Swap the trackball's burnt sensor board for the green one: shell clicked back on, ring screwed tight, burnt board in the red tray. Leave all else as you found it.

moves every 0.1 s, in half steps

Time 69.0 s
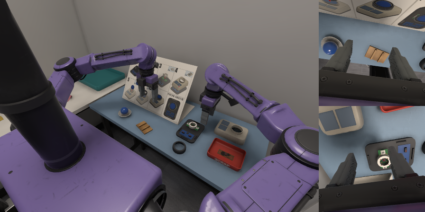C537 R552612379500600501440501420064e572561297 L484601406500600500580500440072e401560401

R629478472e523506462
R629488472e520508463
R627496474e517512470
R617504476500500500503
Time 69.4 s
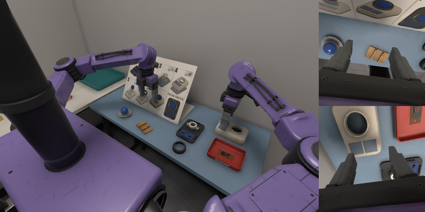C537 R572609375500600500440500420064e576562291 L484601406500600500580500440072e401560401

R596512480
R570518484
R541516491
R519510495
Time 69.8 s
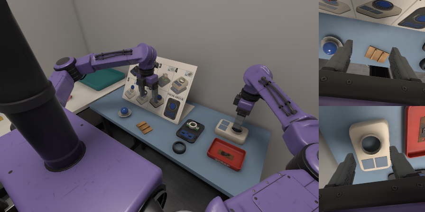C537 R585611372499600500440500420067e577564289 L484601406500600500580500440072e401560401

hold
hold
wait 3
R500516500
R500532500
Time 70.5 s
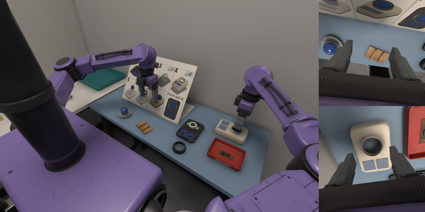C537 R586612372500600501440500420067e577565288 L484601406500600500580500440072e401560401

R501550498
R501554498
R501550498e503526497
R500538500e502522501
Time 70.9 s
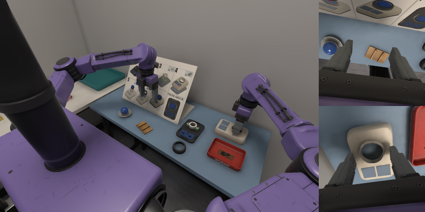C537 R586620372500600500440500420067e578568288 L484601406500600500580500440072e401560401

R500524500e501516503
R500512500e501508498
hold
hold
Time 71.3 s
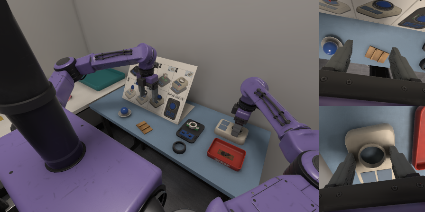C537 R586623372500600500440500420067e578570288 L484601406500600500580500440072e401560401

hold
R500500500498500499472
hold
hold
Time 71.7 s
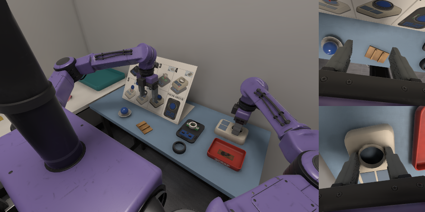C537 R586623372500600500440500420051e578570288 L484601406500600500580500440072e401560401

hold
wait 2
R500490500
R496478500500496500500
R479456504500478500500
